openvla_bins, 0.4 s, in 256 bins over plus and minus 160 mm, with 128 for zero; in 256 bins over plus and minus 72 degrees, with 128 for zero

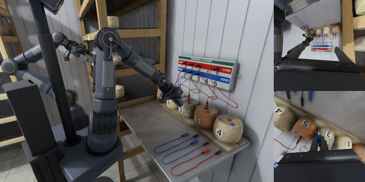R 255 75 818, 63 62 47, -68 14 72, 12. L -263 -192 848, 84 52 14, 6 -36 93, 110. Base. Camera 1404, -5 -93 -36

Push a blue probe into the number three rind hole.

151 89 136 174 151 107 0 128 128 128 128 128 128 255 128 128 128
